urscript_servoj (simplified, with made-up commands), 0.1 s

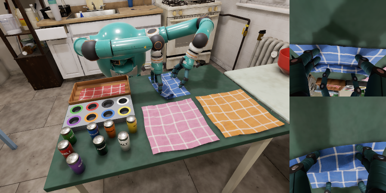R joints 141 18 -79 74 103 -91 -94, 468 158 17, 0 0 -100, -100 0 0, 90, tips 0 -54 146, 12 53 147, -12 54 147. L joints 118 107 -76 116 -55 74 34, 451 280 19, -4 -42 -91, 100 0 -4, 89, tips 0 54 145, 12 -53 147, -12 -52 147. Torso joints 223. Base. Camera 1132 -19 480, -78 12 -61, 20 98 -6
right: servoj([2.4578, 0.3210, -1.3789, 1.2907, 1.7905, -1.5892, -1.6406])
right: rq_move(72)
right: set_thumb([0.000, -0.054, 0.146])
right: set_index([0.012, 0.053, 0.147])
right: set_middle([-0.012, 0.054, 0.147])
left: servoj([2.0545, 1.8634, -1.3293, 2.0303, -0.9538, 1.2939, 0.5936])
left: rq_move(75)
left: set_thumb([0.000, 0.054, 0.145])
left: set_index([0.012, -0.053, 0.147])
left: set_middle([-0.012, -0.052, 0.147])
set_torso([0.223])
set_base([0.000, 0.000, 0.0000])

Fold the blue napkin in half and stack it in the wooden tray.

right: servoj([2.4669, 0.3451, -1.3990, 1.3265, 1.8055, -1.5754, -1.6342])
right: rq_move(71)
right: set_middle([-0.012, 0.053, 0.147])
left: servoj([2.0526, 1.8687, -1.3307, 2.0384, -0.9589, 1.2836, 0.5913])
left: rq_move(74)
left: set_middle([-0.012, -0.053, 0.147])
set_torso([0.222])
